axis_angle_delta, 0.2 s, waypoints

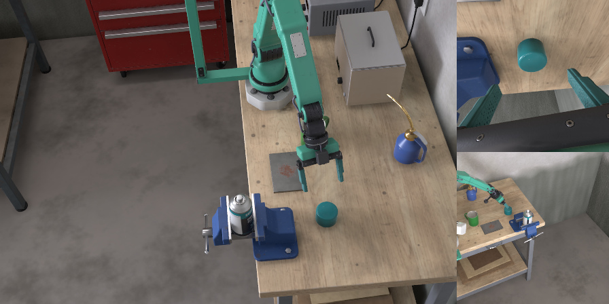R 484 107 128, 48 11 -87, -22 98 0, 98. Camera 1437 -114 1564, -61 -2 -80, 6 100 -7

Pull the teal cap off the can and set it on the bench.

done
